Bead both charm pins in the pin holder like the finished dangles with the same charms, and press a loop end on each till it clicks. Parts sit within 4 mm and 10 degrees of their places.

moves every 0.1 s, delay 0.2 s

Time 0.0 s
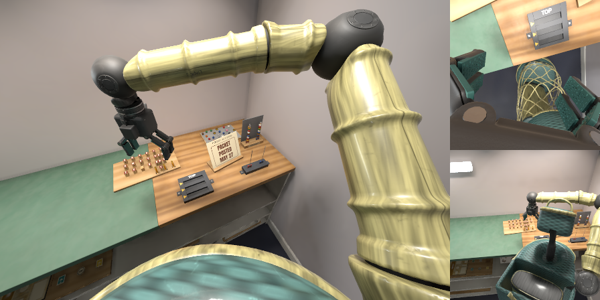C542 R442583338500600500599500486112e561513340

hold
B500500502
B500500506
B500500512
B500500518
B500500524
R499500500 B500500529
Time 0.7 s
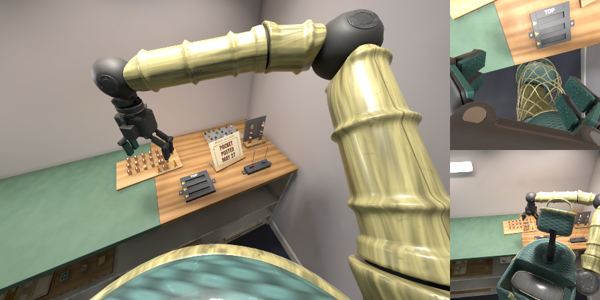C542 R442583338500600500599500486112e562513340

B500500535
R499500499 B500500541
B500500546
B500500551
B500500556
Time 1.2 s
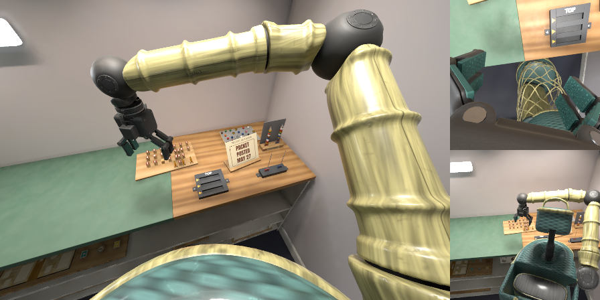C542 R442583338500600500599500486112e563513339

B500500560
R499500500 B500500564
B500500568
B500500572
B500500575
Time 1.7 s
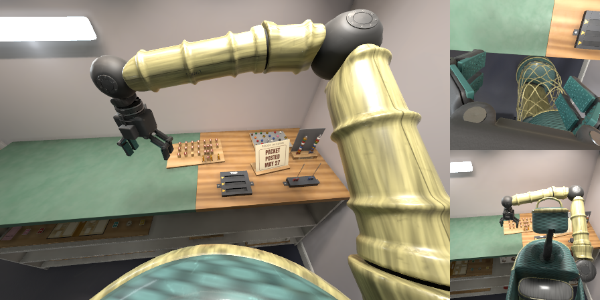C542 R442583338500600500599500486112e564513339

B500500577
B500500581
R499500499 B500500583
B500500583
B500500585
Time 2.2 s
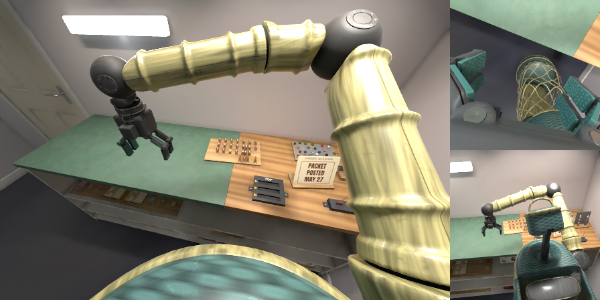C542 R441583338500600500599500486112e565513338

B500500586
B500500586
B500500587
B500500585
B500500584
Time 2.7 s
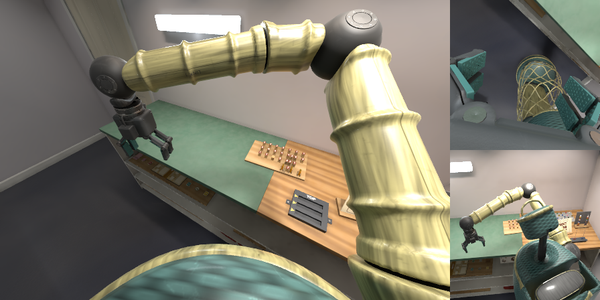C542 R441583338500600500599500486112e561513340

B500500584
B500500582
B500500580
B500500576
B500500574
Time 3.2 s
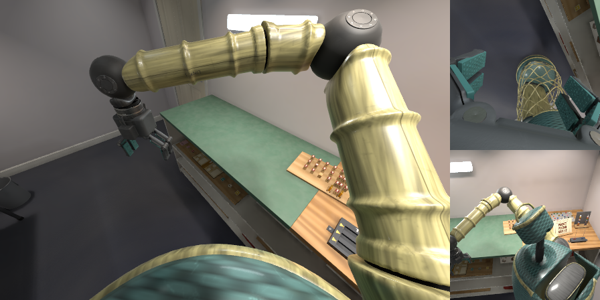C542 R441583338500600500599500486112e564513338

B500500571
B500500567
B500500563
R501499500 B500500559
B500500554
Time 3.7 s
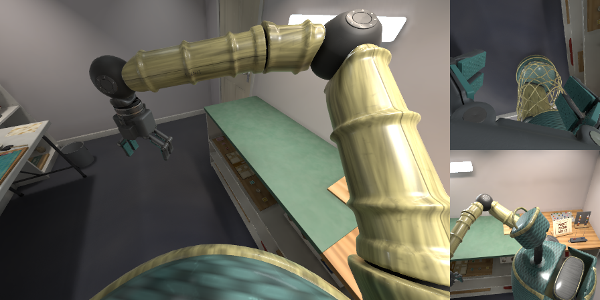C542 R441583338500600500599500486112e564513339

B500500549
B500500543
B500500538
R501500500 B500500533
B500500527
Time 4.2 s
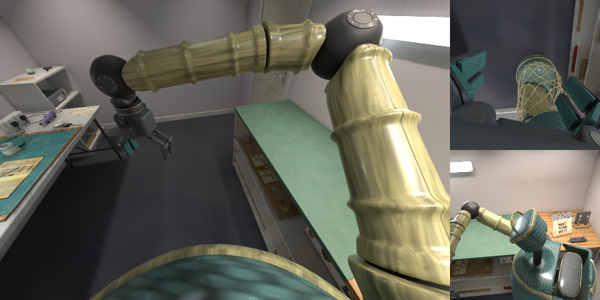C542 R442583338500600500599500486112e563513339

B500500522
B500500516
R501500500 B500500510
hold
B506500500
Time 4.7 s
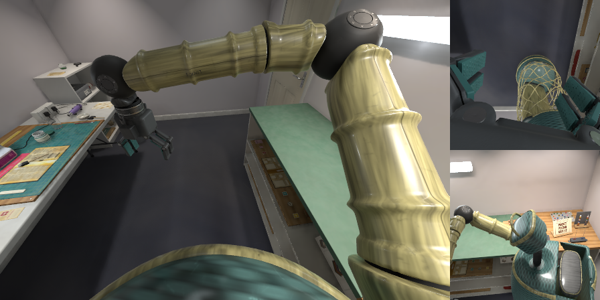C542 R442583338500600500599500486112e562513340

B517500499
B528500500
B538500500
B547500499
B554500499
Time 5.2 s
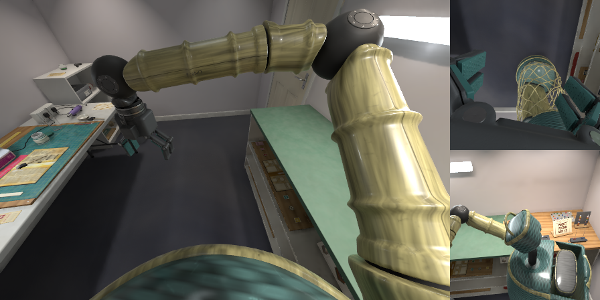C542 R442583338500600500599500486112e561513338

B559500500
B563500500
B563500500
B560500500
B555500500
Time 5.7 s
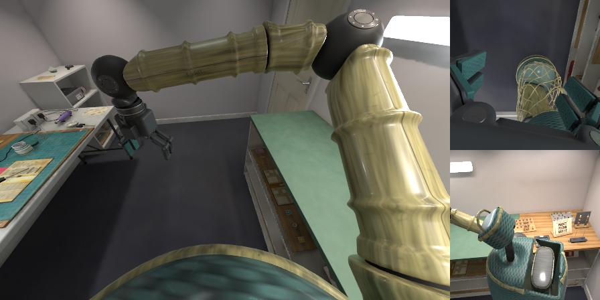C542 R442583338500600500599500486112e561513337

B549500500
B540500500
B529500499
B518500499
hold
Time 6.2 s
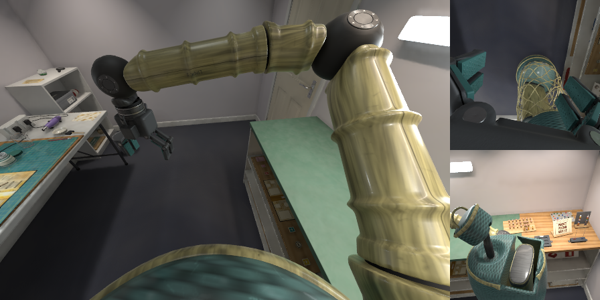C543 R442583338500600500599500486112e561513338

B501500496
B499500490
B499500484
B499500478
B500500471
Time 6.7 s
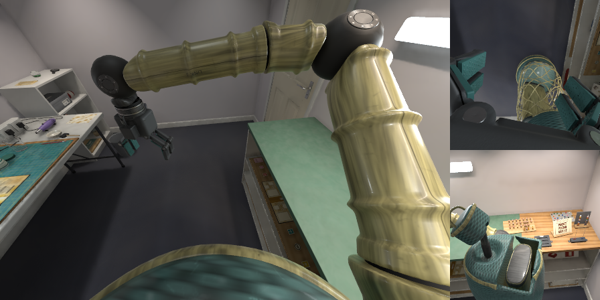C542 R442583338500600500599500486112e561513341

B500500465
R501500500 B500500459
B500500453
R501499500 B500500448
B500500443
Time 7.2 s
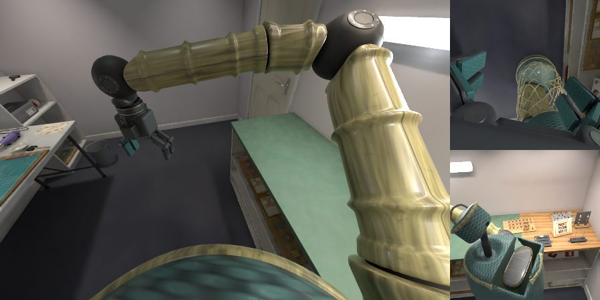C542 R442583338500600500599500486112e559513341

B500500439
B500500435
B500500431
R501500500 B500500427
B500500424
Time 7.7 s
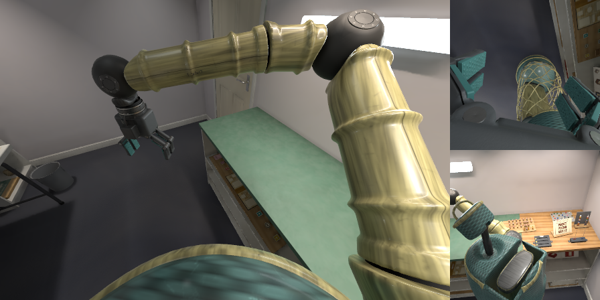C542 R442583338500600500599500486112e559513342

B500500422
B500500419
B500500417
B500500415
B500500414
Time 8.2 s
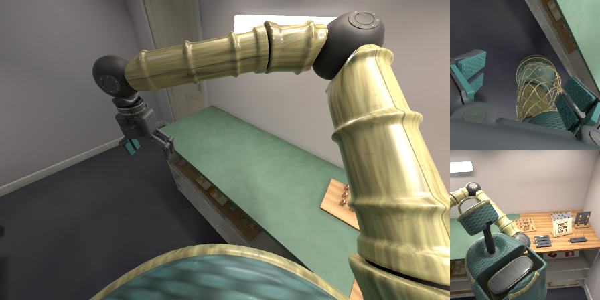C542 R443583339500600500599500486112e558513342

B500500415
B500500415
B500500414
B500500416
B500500417
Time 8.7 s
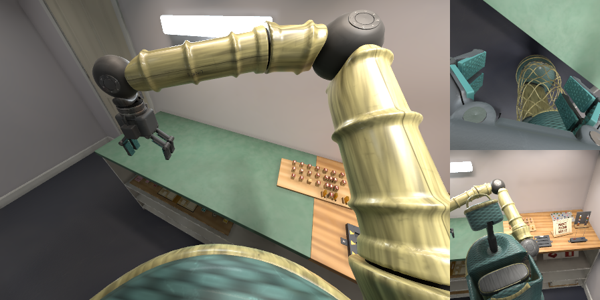C542 R443583339500600500599500486112e558513342

B500500419
B500500421
B500500426
B500500428
B500500432
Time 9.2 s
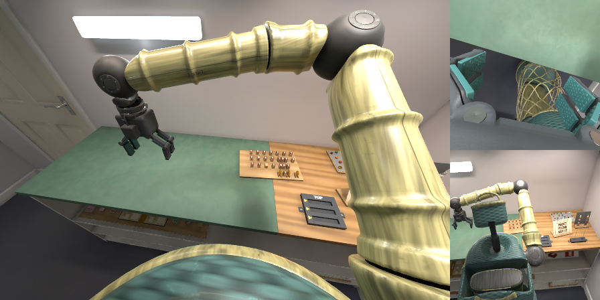C542 R442583339500600500599500486112e558513342

B500500435
B500500439
B500500445
R499500499 B500500450
B500500455
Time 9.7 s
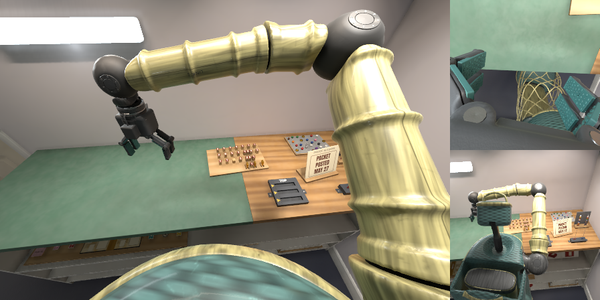C542 R442583339500600500599500486112e559513341

B500500461
R499500500 B500500467
B500500473
B500500479
B500500485
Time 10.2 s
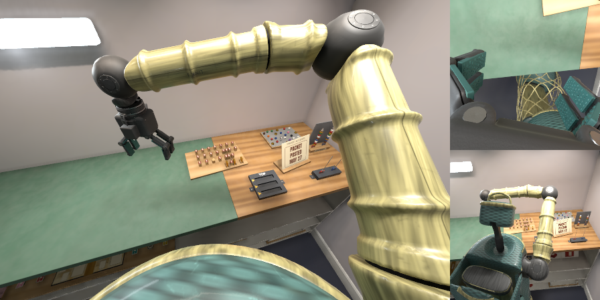C542 R442583338500600500599500486112e560513341

R499500499 B500500492
hold
hold
hold
hold
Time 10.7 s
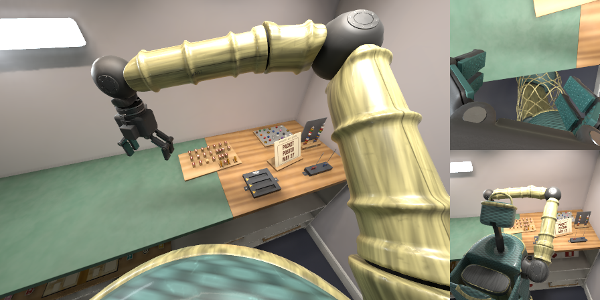C542 R442583338500600500599500486112e562513340

hold
B507500498
B520500496
B532500494
B535500493
B527500494
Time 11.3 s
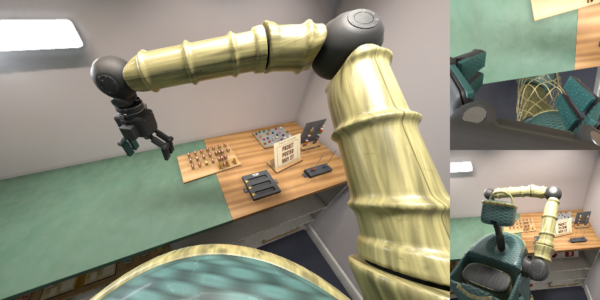C542 R442583338500600501599500486112e561513340

B513500497
hold
hold
hold
hold
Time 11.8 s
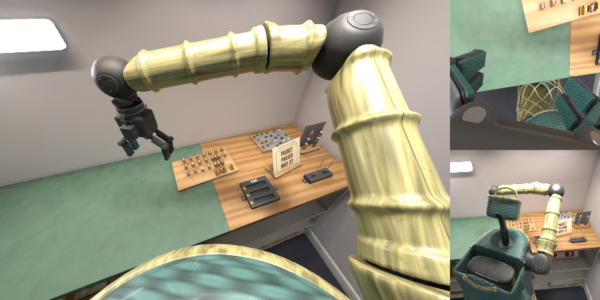C542 R442583338500600500599500486112e562513341

hold
hold
hold
hold
R508503507500502500500
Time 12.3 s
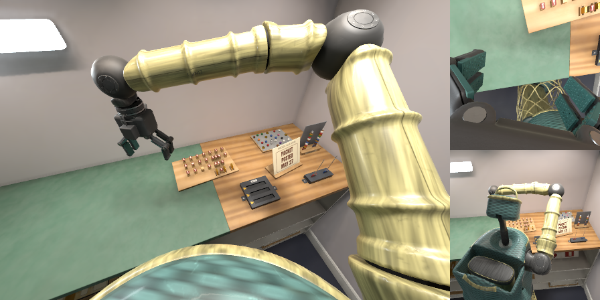C542 R442583338500600500599500486112e562513341

R517506514500504500500
R528511522500506500500
R536515529500507500500
R539516533501508500500
R540516534501509499500
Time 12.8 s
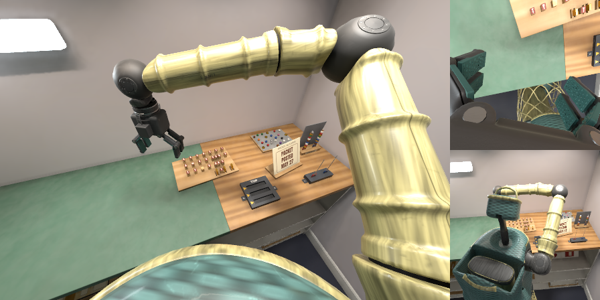C542 R449586344500600500598500480112e568514341

R540516533500509499500
R540516534500509499500
R540516534501509499500
R540516533501508499500
R540516533501508500500
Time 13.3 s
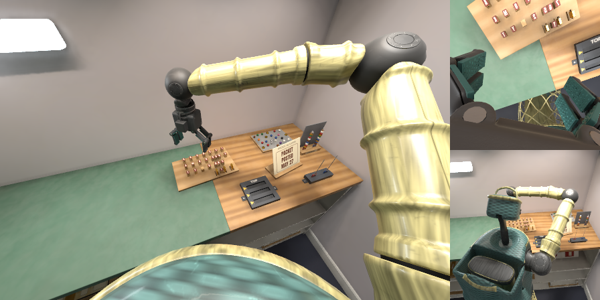C542 R473596364501600500593500463112e587520340

R540516534501509500500
R541516534501509499500
R540516533501509499500
R539516533501509499500
R540516533501508499500
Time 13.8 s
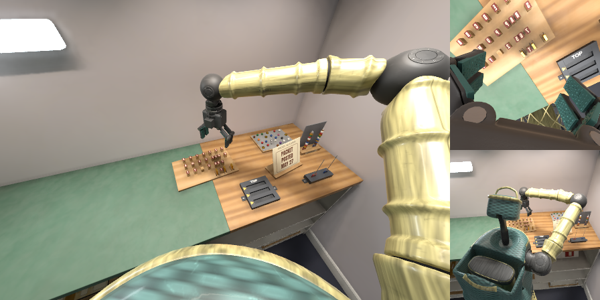C542 R495605382501600501586500449112e603527338

R540516534501508499500
R540516533500509499500
R540516533501509500500
R540516534501509500500
R540516534501509499500
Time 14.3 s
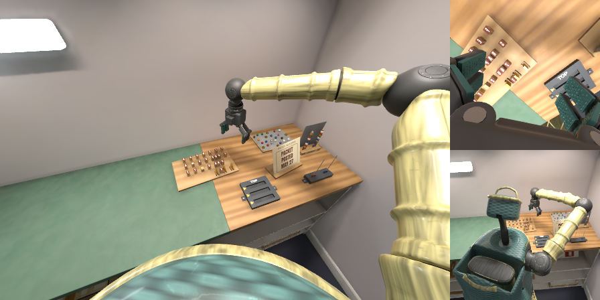C542 R517613400502600501576499435112e614533335

R539516533501508499500
R539516533501508499500
R540515533501509499500
R539516533501509499500
R539516534501509500500
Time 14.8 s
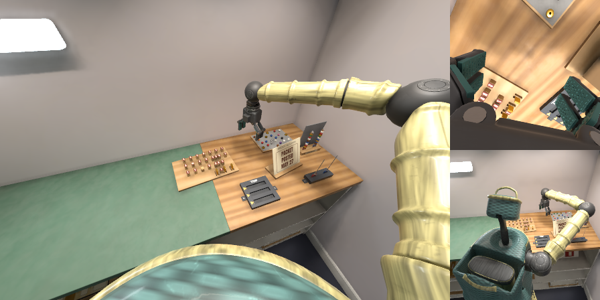C542 R539622418503600501565499424112e620540334

R538516534501508500500
R536515531502508499500
R532512527502507499500
R526510522501506499500
R518507516501504499500
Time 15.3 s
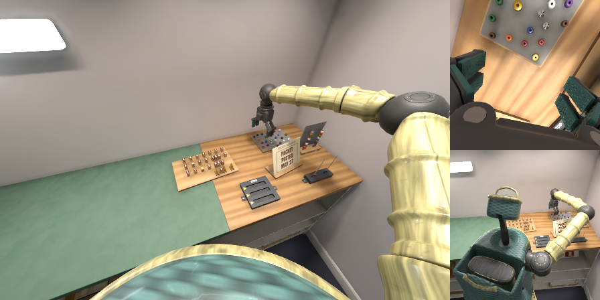C542 R558630434503600502553500415112e621548335

R511505511501502499500
R504502505501501500500
hold
hold
hold
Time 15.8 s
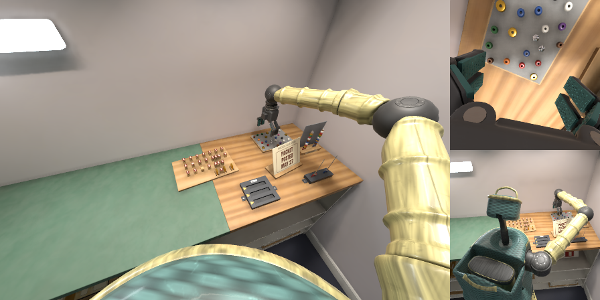C542 R568634442504600502547500412112e621552337

hold
hold
hold
R499499499
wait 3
R503503509502494498460
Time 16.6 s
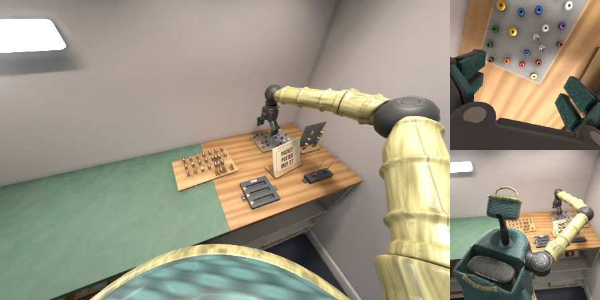C542 R567634442504600503547500412112e621552337

R506506517504488496460
R508509522505485495460
R509508523506483495460
R510508523507482495460
R509508523507483495500
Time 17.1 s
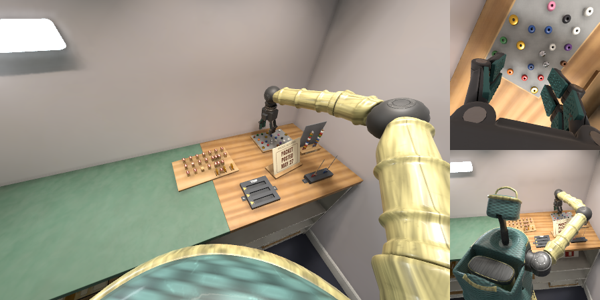C542 R570637449509599509562502421065e618554338

R509509523507483495500
R509509523507483495500
R509508523507483495500
R509508523507482495500
R509509522507482495500
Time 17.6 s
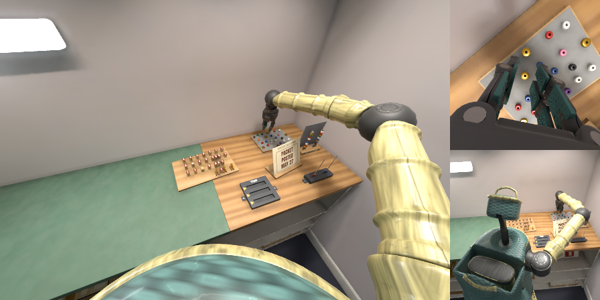C542 R575642461512596524584503445029e616558340

R509509521507484495500
R508507518506486496500
R506505513505489497500
R503502506
hold
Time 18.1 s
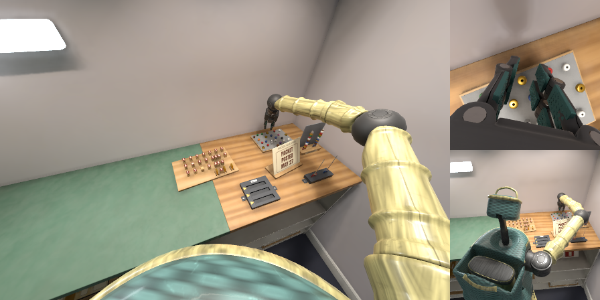C542 R579646472511592536595501470029e615563342

hold
hold
R499507500
R499514499500499500500
R499518499
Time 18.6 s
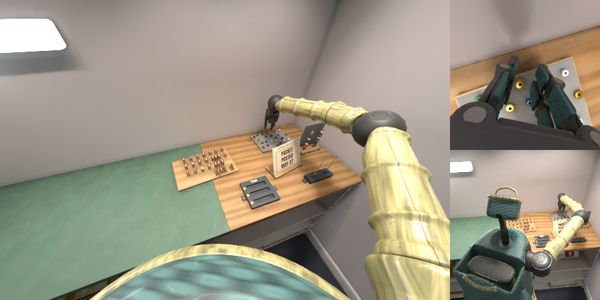C542 R580647473510591539597500475029e615564342

R500516499
R500512499
R500508499
R499503500
hold
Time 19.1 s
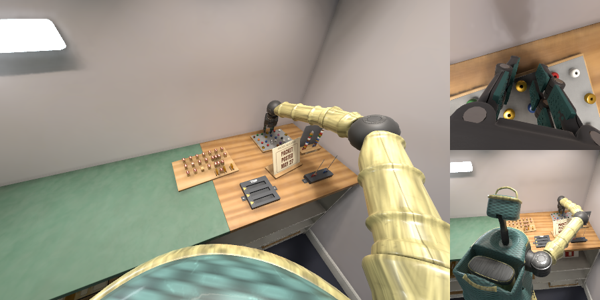C542 R580655473510591539597500476029e615568342

hold
R499501500500500500490
R499501500500500500490
R500501500500500500493
hold
hold
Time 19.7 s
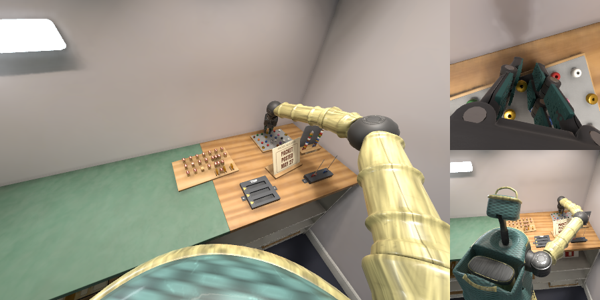C542 R580655473510591539597500476020e615569342

hold
R500495500
R500484500
R500468500
R500455498
R502449493
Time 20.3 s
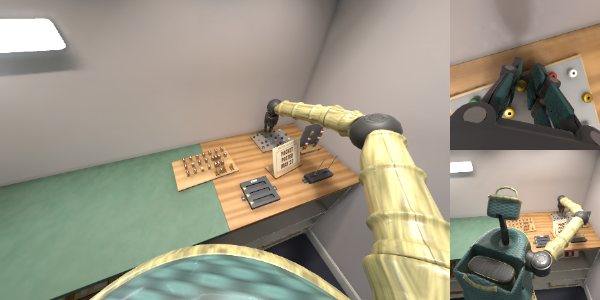C543 R580653473510591539597500476019e615567342

R505449484
R509456473
R513465461500498500500e539476471
R515475454
R517482450499498500500
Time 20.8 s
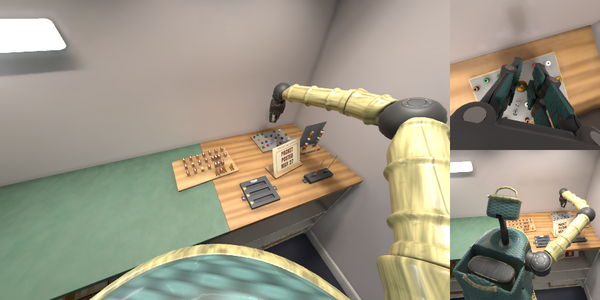C542 R583626464510591540597500476019e624552335

R517486448499497500500
R516487448499497501500
R517487448499498501500
R517487448499498500500
R516487448499497500500e534497457
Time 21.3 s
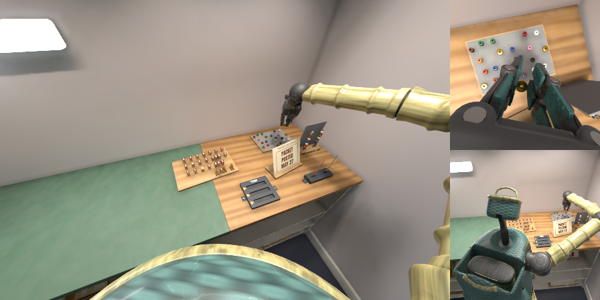C542 R592617437508591541598500481019e646543315

R516487448e533501456
R517487448498498500500
R517486448498498500500
R516488448499497500500
R517491447
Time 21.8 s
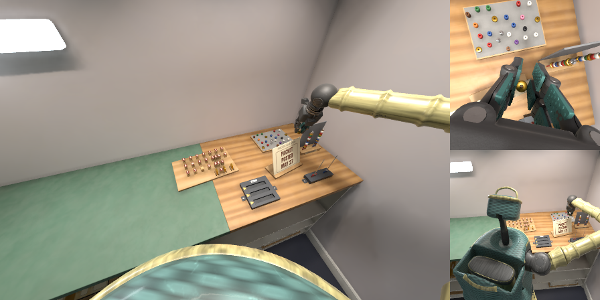C542 R601609409506591541599500485019e664541291

R517497448499498501500
R516504449499497501500e523520451
R515509454e520522455
R513511461499498500500e515520462
R508511471
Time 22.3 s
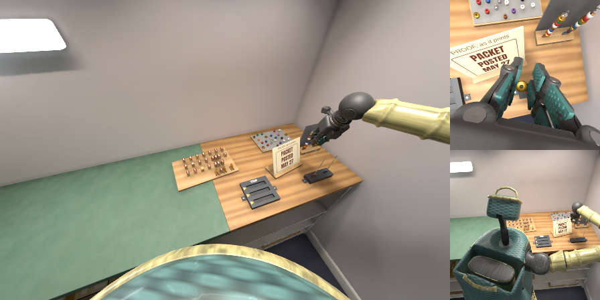C542 R609607382504591541599501490019e677546264

R505509479
R503505488
hold
hold
hold
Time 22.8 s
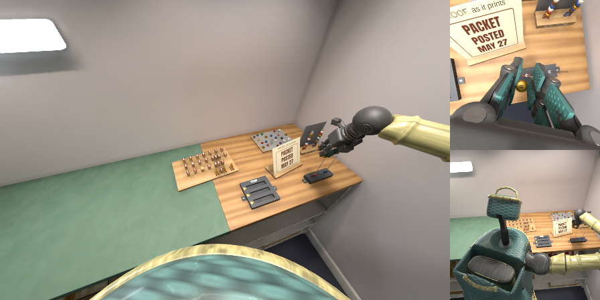C542 R613611370503591541600501491019e682554250

R504503503
R509505507500499500500
R511507510
R511507511500499500500
R509506509
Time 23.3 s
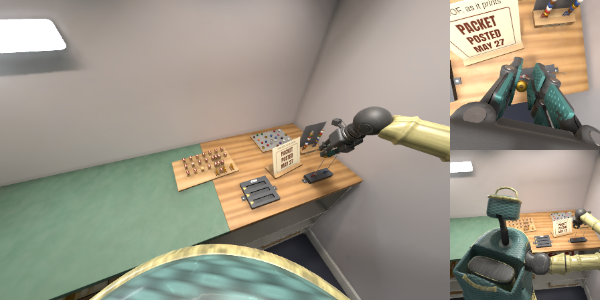C542 R616613372503591541600501492019e683554250

R506503506
R502501502
R500500501
hold
hold
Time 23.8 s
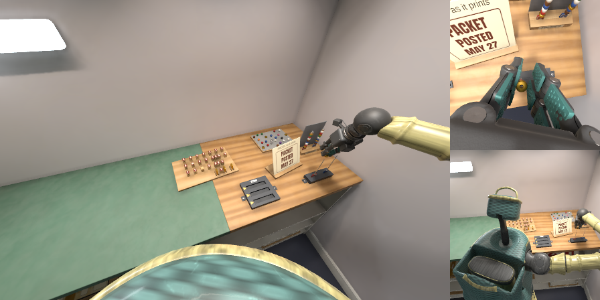C542 R620616375502591541600501493019e682554251

R499505498
R499511496
R499511497
R500508498
R499507499
R499508499
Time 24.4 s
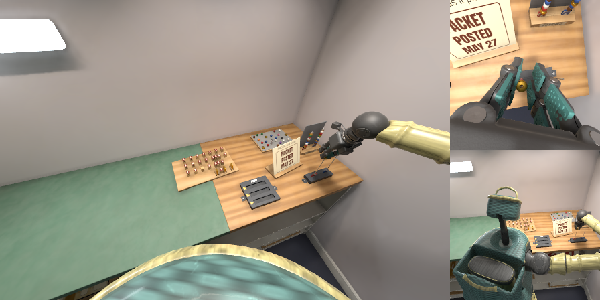C542 R620619374502591541600501493019e683555250

R499514500
R499521500
R499528500
R499533499
R500533500e500510505
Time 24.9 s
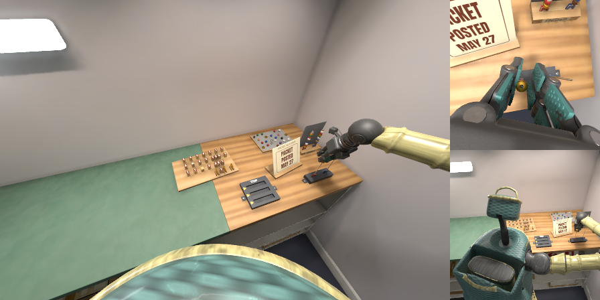C542 R620626374503591541600501492019e683557251

R499529500e500509505
R499523499e500507504
R499515499
R500508499
hold
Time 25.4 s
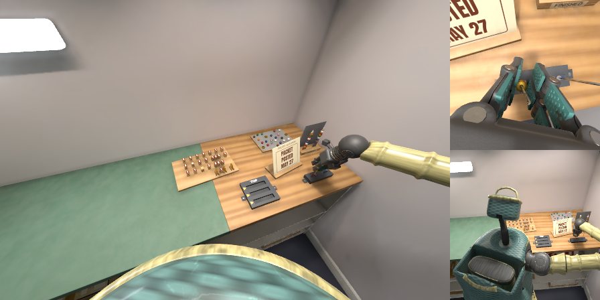C542 R619642374502591541600501493019e683561254

hold
R499499500
hold
R499499500500499499506
hold
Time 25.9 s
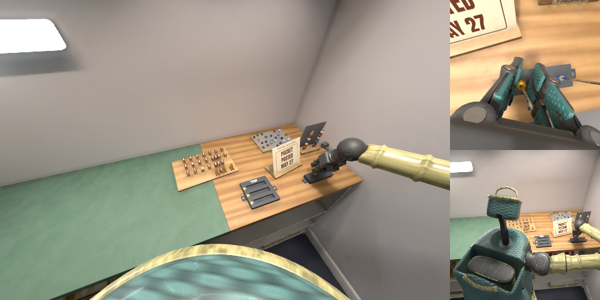C542 R620645374502591541600501493019e683562254

R499499500500500500500
hold
R500498500
R500489500
R499477500
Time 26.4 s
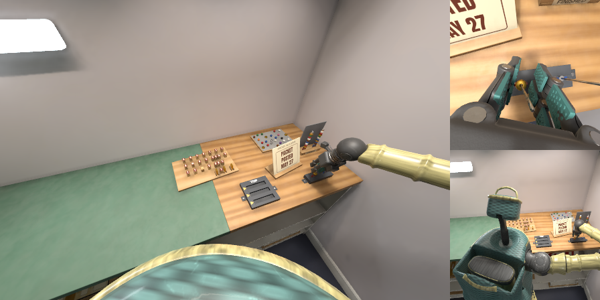C542 R619644374503591541600500493025e683562254

R499463500
R499453500
R499448501
R498450504e499489498
R495455515e495486512
